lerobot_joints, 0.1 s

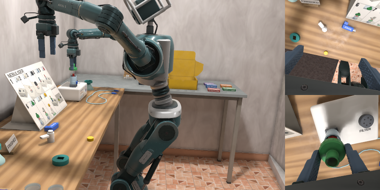R joints 111 46 -109 88 -75 87 -141, 509 -266 215, 0 0 -100, 0 -100 0, 48. L joints 147 53 -130 88 121 -100 26, 441 351 375, 0 0 -100, 0 -100 0, 110. Torso joints 383. Base. Camera 6 1524 522, 3 -97 -25, -100 -4 4
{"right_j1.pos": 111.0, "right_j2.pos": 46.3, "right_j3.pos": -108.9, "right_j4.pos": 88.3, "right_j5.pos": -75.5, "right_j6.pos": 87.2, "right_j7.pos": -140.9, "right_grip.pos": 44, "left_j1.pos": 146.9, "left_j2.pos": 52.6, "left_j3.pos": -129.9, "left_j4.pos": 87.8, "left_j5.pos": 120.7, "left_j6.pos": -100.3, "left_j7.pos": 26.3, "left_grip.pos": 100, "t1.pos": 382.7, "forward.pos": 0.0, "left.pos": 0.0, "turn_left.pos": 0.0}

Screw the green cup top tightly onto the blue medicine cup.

{"right_j1.pos": 109.7, "right_j2.pos": 46.5, "right_j3.pos": -109.2, "right_j4.pos": 88.6, "right_j5.pos": -76.3, "right_j6.pos": 85.9, "right_j7.pos": -140.7, "right_grip.pos": 35, "left_j1.pos": 146.8, "left_j2.pos": 52.5, "left_j3.pos": -129.9, "left_j4.pos": 87.8, "left_j5.pos": 120.8, "left_j6.pos": -100.3, "left_j7.pos": 26.3, "left_grip.pos": 100, "t1.pos": 382.6, "forward.pos": 0.0, "left.pos": 0.2, "turn_left.pos": 0.0}
